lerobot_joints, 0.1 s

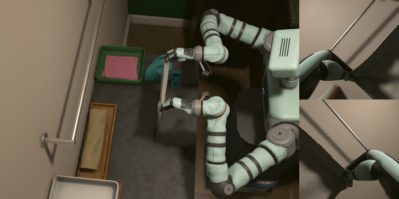R joints 99 43 -49 116 64 -124 114, 570 -40 328, 70 1 -71, 71 1 70, 0, tips 11 38 105, 17 44 106, 2 43 107. L joints 80 61 -28 126 64 -109 95, 568 178 328, 70 0 -72, -72 0 -70, 0, tips 9 -39 104, 15 -45 106, 2 -44 107. Torso joints 183. Base. Camera 585 744 1471, 3 -46 -89, -100 -10 2
{"right_j1.pos": 98.9, "right_j2.pos": 43.2, "right_j3.pos": -48.8, "right_j4.pos": 116.2, "right_j5.pos": 64.2, "right_j6.pos": -123.7, "right_j7.pos": 114.3, "right_grip.pos": 0, "right_thumb_x.pos": 10.8, "right_thumb_y.pos": 38.1, "right_thumb_z.pos": 104.9, "right_index_x.pos": 17.3, "right_index_y.pos": 44.4, "right_index_z.pos": 106.0, "right_middle_x.pos": 1.7, "right_middle_y.pos": 42.5, "right_middle_z.pos": 107.2, "left_j1.pos": 79.9, "left_j2.pos": 61.4, "left_j3.pos": -28.3, "left_j4.pos": 125.9, "left_j5.pos": 63.9, "left_j6.pos": -109.5, "left_j7.pos": 95.3, "left_grip.pos": 0, "left_thumb_x.pos": 8.5, "left_thumb_y.pos": -39.3, "left_thumb_z.pos": 104.2, "left_index_x.pos": 14.7, "left_index_y.pos": -45.3, "left_index_z.pos": 106.2, "left_middle_x.pos": 2.3, "left_middle_y.pos": -44.4, "left_middle_z.pos": 106.5, "t1.pos": 182.6, "forward.pos": 0.0, "left.pos": 0.0, "turn_left.pos": 0.0}

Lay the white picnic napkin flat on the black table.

{"right_j1.pos": 97.7, "right_j2.pos": 43.2, "right_j3.pos": -49.4, "right_j4.pos": 113.9, "right_j5.pos": 62.0, "right_j6.pos": -119.7, "right_j7.pos": 111.9, "right_grip.pos": 0, "right_thumb_x.pos": 15.1, "right_thumb_y.pos": 58.3, "right_thumb_z.pos": 97.0, "right_index_x.pos": 16.8, "right_index_y.pos": 31.4, "right_index_z.pos": 100.6, "right_middle_x.pos": 4.1, "right_middle_y.pos": 32.8, "right_middle_z.pos": 102.4, "left_j1.pos": 78.6, "left_j2.pos": 60.6, "left_j3.pos": -29.0, "left_j4.pos": 123.7, "left_j5.pos": 61.6, "left_j6.pos": -106.5, "left_j7.pos": 93.4, "left_grip.pos": 0, "left_thumb_x.pos": 15.0, "left_thumb_y.pos": -58.3, "left_thumb_z.pos": 97.2, "left_index_x.pos": 16.7, "left_index_y.pos": -29.3, "left_index_z.pos": 99.9, "left_middle_x.pos": 3.8, "left_middle_y.pos": -36.1, "left_middle_z.pos": 102.0, "t1.pos": 182.7, "forward.pos": 0.0, "left.pos": 0.0, "turn_left.pos": 0.0}
